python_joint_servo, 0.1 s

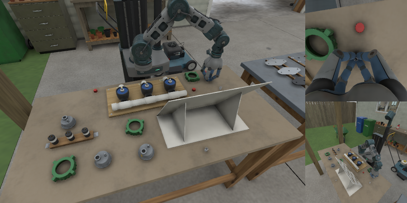R joints 5 -79 34 94 0 52 36, 342 395 21, 0 0 -100, 79 61 0, 9, tips 0 -15 157, 14 0 157, 0 13 158, -14 0 157. Torso joints 584. Base. Camera 1035 -173 647, -67 18 -72, 27 96 -1
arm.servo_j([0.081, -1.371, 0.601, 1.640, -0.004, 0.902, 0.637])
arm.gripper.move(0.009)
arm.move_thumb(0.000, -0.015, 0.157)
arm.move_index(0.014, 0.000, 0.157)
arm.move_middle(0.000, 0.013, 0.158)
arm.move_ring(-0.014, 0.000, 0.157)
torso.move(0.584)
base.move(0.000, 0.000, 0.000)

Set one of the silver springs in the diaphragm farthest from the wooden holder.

arm.servo_j([0.080, -1.369, 0.576, 1.639, -0.004, 0.928, 0.636])
arm.gripper.move(0.000)
arm.move_thumb(0.000, -0.009, 0.154)
arm.move_index(0.005, 0.000, 0.152)
arm.move_middle(0.000, 0.003, 0.153)
arm.move_ring(-0.006, 0.000, 0.153)
